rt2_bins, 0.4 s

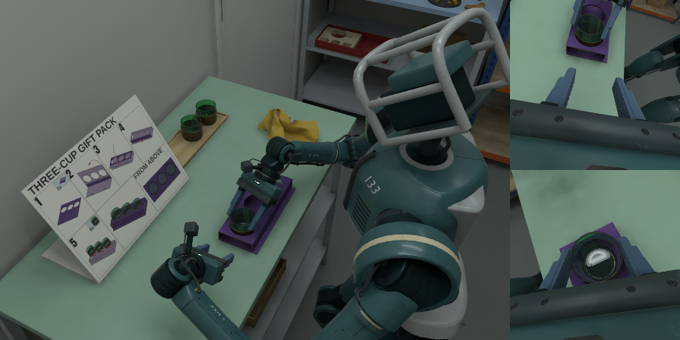R 416 -64 915, 36 63 -68, 87 -49 0, 67. L 435 102 975, -21 -78 -59, -97 25 1, 55. Base. Camera 206 772 1914, 15 -71 -69, -98 -21 0

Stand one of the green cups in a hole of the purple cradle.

0 128 128 126 128 128 128 122 128 128 128 128 128 128 128 128 128 128
